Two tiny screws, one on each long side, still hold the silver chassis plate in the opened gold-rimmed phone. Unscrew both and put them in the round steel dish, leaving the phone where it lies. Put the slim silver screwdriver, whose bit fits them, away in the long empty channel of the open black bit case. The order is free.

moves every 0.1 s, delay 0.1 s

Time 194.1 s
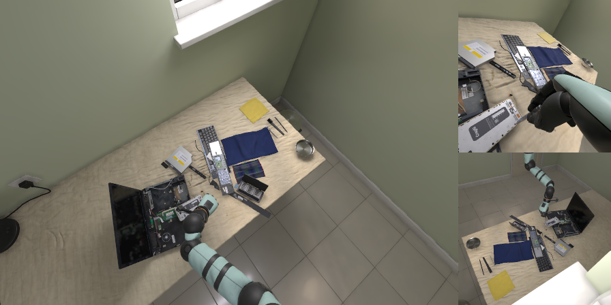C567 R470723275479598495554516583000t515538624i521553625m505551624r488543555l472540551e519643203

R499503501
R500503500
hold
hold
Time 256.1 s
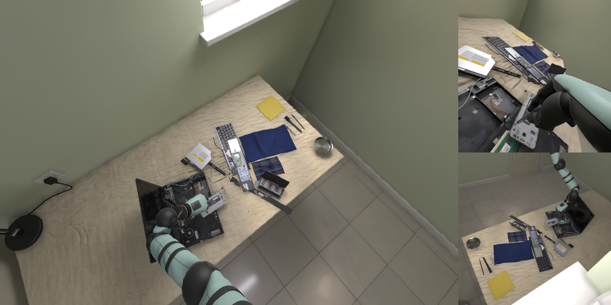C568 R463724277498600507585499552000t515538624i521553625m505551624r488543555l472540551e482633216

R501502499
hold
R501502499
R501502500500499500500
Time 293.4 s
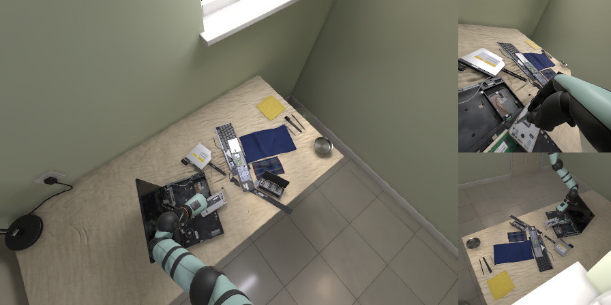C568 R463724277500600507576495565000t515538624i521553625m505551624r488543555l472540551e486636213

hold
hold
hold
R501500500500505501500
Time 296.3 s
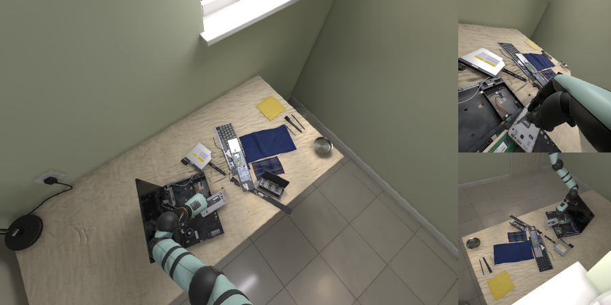C568 R463724277500600507575495566000t515538624i521554626m505551624r488543555l472540551e486636213

hold
R500501500
R500501500
R500501500
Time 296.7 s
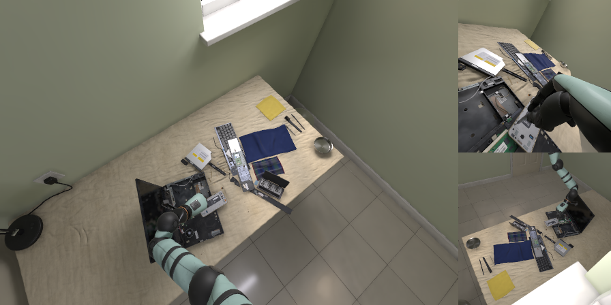C568 R463724277500600507575495566000t515538624i521554626m505551624r488543555l472540551e486636213

hold
hold
Rm500497499
Ri499490496
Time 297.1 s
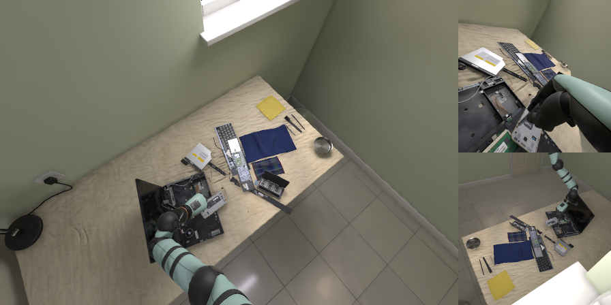C568 R463725277500600507575495566000t515538624i521554626m505551624r488543555l472540551e486635213

hold
hold
hold
hold
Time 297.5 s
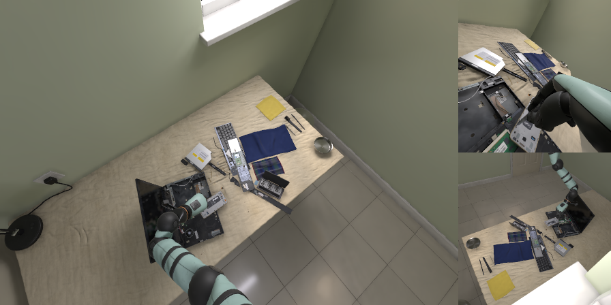C568 R463724277500600507575495566000t515538624i521554626m505551624r488543555l472540551e486635213

hold
hold
hold
R499499499500494500500
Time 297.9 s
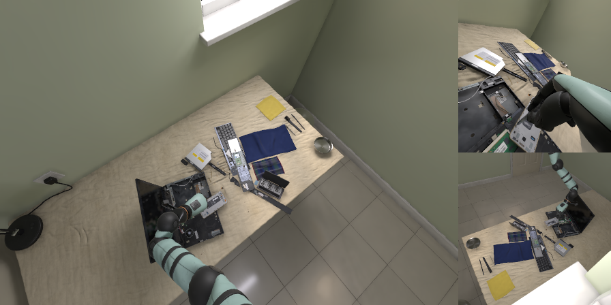C568 R463724277500600507575495566000t515538624i521554626m505550624r488543555l472540551e486635213

R498498499500488498500
R499498499501482497500
R497497500501477497500
R499498499500474497500t500512496
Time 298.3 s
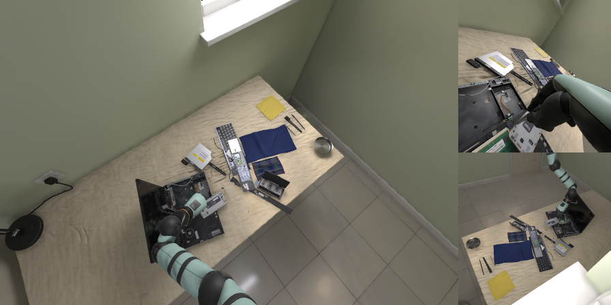C568 R462724277502600508559493580000t515538624i521554626m505551624r488543555l472540551e491639209

R497498501500473498500t500513495i499488495m500496498
R499499500500473499500t500511496i499489495m500497498
R501499500500474500500t500513495m500496498
R501499500501476500500t501516494i499488495
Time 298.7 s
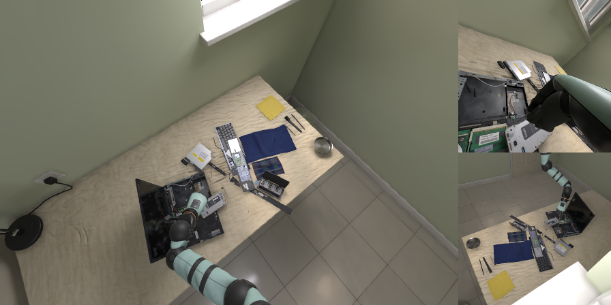C568 R461723277502600508522492597000t515538624i521553625m505551624r488543555l472540551e508645203

R501499500501481501500t501517494m500495497
R500499499500489501500
hold
R499500500t501510497i499490497m500497499
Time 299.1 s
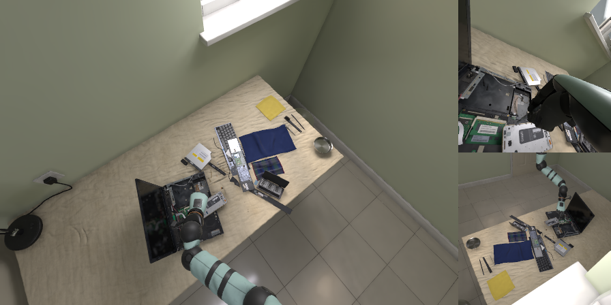C568 R461722277500600509499491600000t515539624i521553625m505551624r488543555l472540551e520647199

hold
Ri499490496
hold
hold
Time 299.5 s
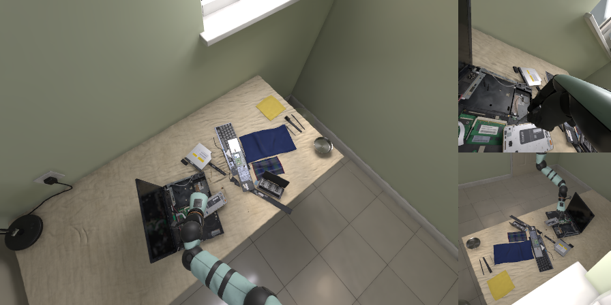C568 R461722277500600509499491600000t514538624i521553626m505551625r488543555l472540551e520647198

R501489501501494499500
R503477502501488499500
R507470507501489502500
R509468512502495507500
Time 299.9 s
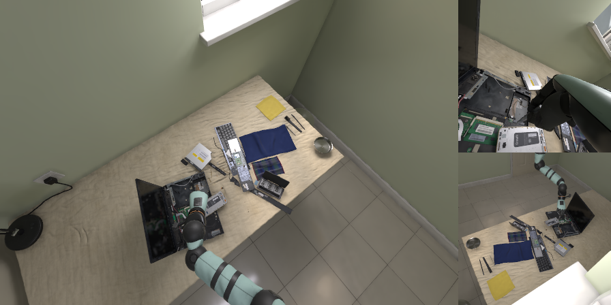C568 R462718277500600510490490599000t514538624i521553626m505551625r488543555l472540551e524648196

R505474512502508515500
R498482511502520522500t501513495m500496498
R493485511502525525500t501511496m500497498
R494487511502526526500t501512496
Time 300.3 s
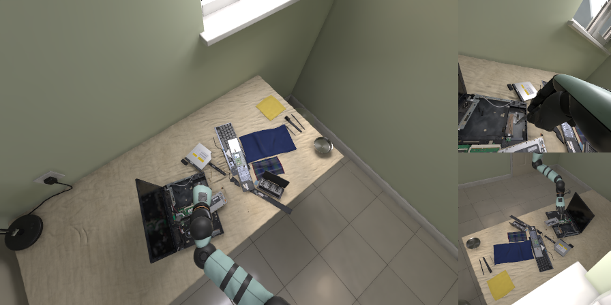C568 R462705283476596515508486599000t515538624i521553626m505551625r488543555l472540551e530648193

R494487510502525526500t501514496i499489496m500496498
R493487510502524527500t502516494i499489495m500495497
R492487510503524528500t502517494i499488495
R492487510503523528500m500494497
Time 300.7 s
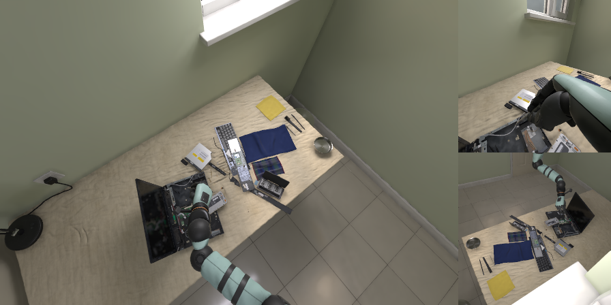C568 R458699288449579533549496587000t515538624i521553626m505551624r488543555l472540551e529648194

R492488510503522528500
R492488510503521529500t501510496i499491496m500496498
R491488509504520530500t501512496i499489496
R491489510504520530500t501510496i499490496
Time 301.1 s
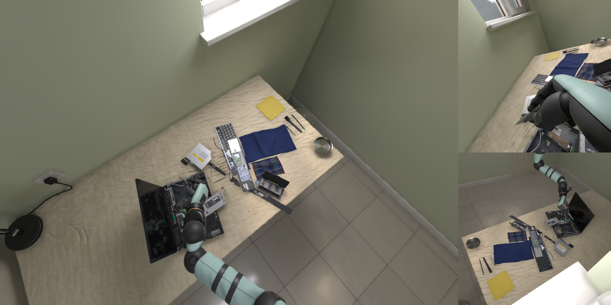C568 R454692294434551556571519567000t515538624i521553626m505551624r488543555l472540551e526648196

R490489510504519531500
R490488510504517530500
R492490508504514525500
R493493506503510519500
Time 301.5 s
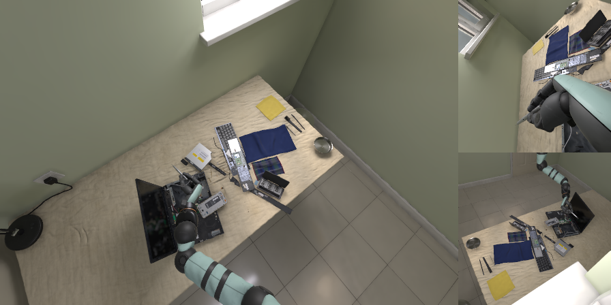C568 R450686299437516576572549549000t515538624i521553625m505551624r488543555l472540551e519647199

R496496503501505511500
R499499501500502503500
hold
hold
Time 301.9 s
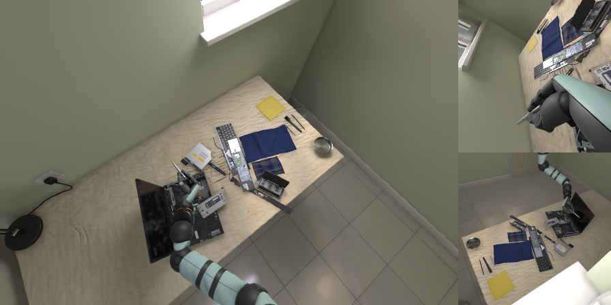C568 R449684300441507580568557545000t515538624i521553625m505551624r488543555l472540551e515646200

B499499500
B496497500
B490493500
B483487500
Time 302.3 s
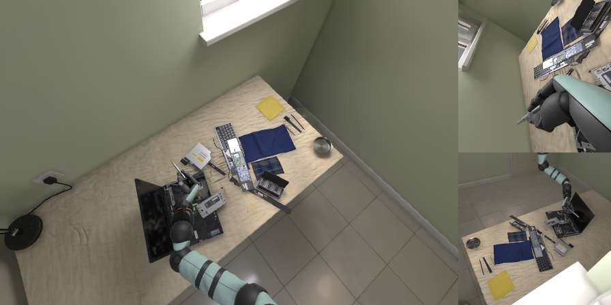C568 R449684300441507580568557545000t515538624i521553625m505551624r488543555l472540551e515646200

B475482500
B468477500
B463473500
B458470500
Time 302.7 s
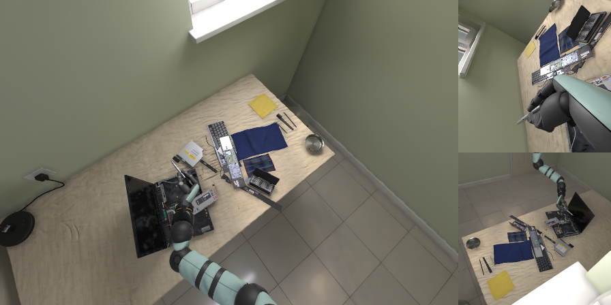C568 R451682305441507581568557545000t515538624i521553625m505551624r488543555l472540551e514644206

B454467500
R501500500 B450464500
B447462500
B445460501
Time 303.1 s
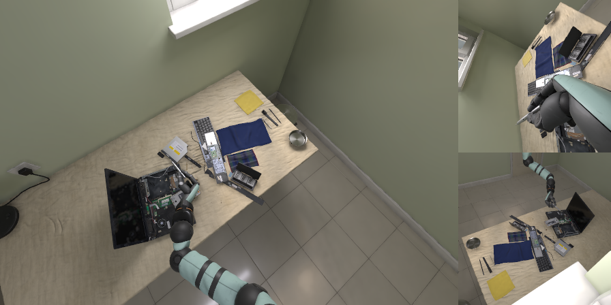C568 R456688297440507580568557546000t515538624i521553625m505551624r488543555l472540551e520650199

B445460501
B445460500
B446461500
B448463500
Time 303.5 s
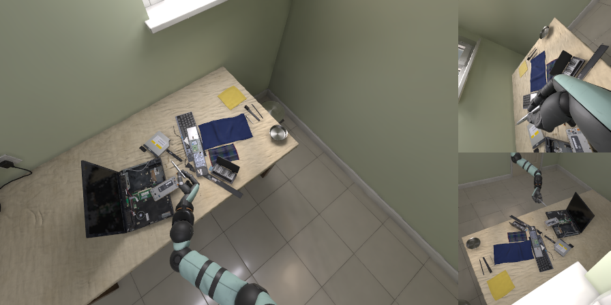C568 R454685300441507580568557546000t515538624i521553625m505551624r488543555l472540551e516648202

B451465500
B455468500
B460471500
B465475500
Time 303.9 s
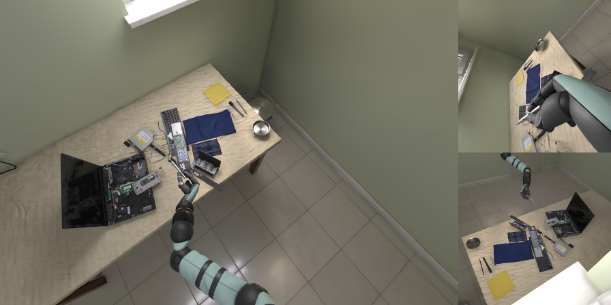C567 R455683301440507580568557546000t515538624i521553625m505551624r488543555l472540551e519646203

B471480500
B478484500
B485489500
B492494500
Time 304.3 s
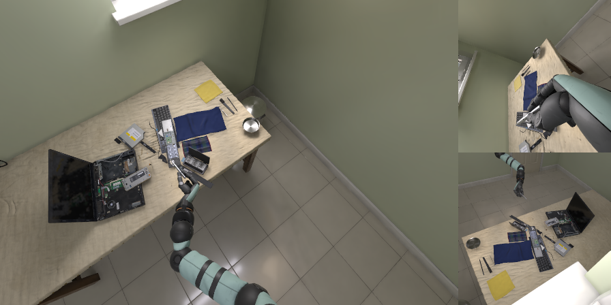C567 R452686303441507581569557545000t515538624i521553625m505551624r488543555l472540551e516648203

hold
hold
hold
hold
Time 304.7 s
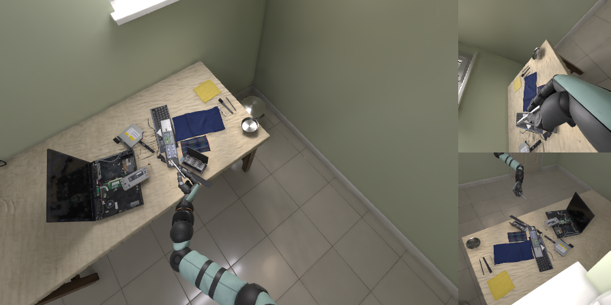C568 R448684301441507580568557545000t515538624i521553625m505551624r488543555l472540551e514647201

hold
R500503500
R500508500e500508500
R500513500e501515500
R500518500e501519500
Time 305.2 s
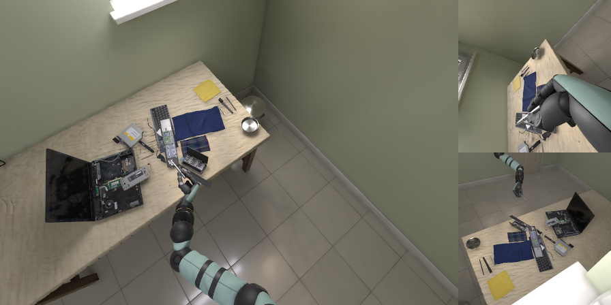C568 R451687303441507580568557546000t515538624i521553625m505551624r488543555l472540551e516648204

R500522500e500520500
R500526500e499521501
R500523500e499521500
R500521500t502511497e500521500
